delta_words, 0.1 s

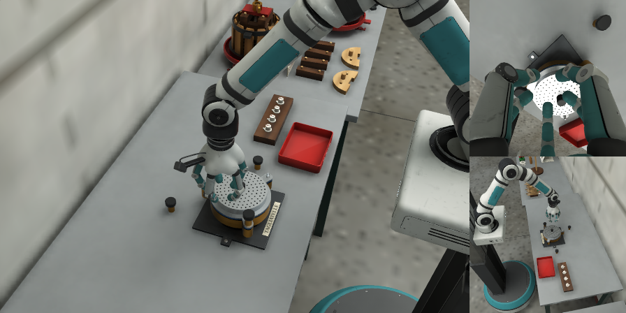R -20 847 770, 0 100 0, 44 0 90, 48, tips 0 -32 146, 30 -10 146, 19 26 146, -19 26 146, -30 -10 147. Base. Camera 1010, 1 69 72, 100 -2 0

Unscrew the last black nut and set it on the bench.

R right 35 down 4 near 17 cw 25 open 1t500500500i500500500m500500500r500500500l500500499
